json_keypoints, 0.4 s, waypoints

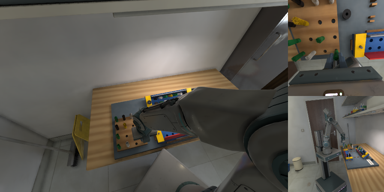R 131 322 89, 0 0 -100, 81 -59 0, 16. Base. Head 40 50. Camera -18 200 671, 49 41 -77, 64 -77 0
{"arm": {"points": [130.4, 321.9, 208.9, 116.0, 332.4, 88.8, 145.4, 310.8, 89.0]}, "base": [0.0, 0.0, 0.000], "head": [0.699, 0.877]}

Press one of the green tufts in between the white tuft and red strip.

{"arm": {"points": [181.0, 284.3, 253.9, 173.1, 290.0, 133.9, 189.4, 278.0, 134.0]}}
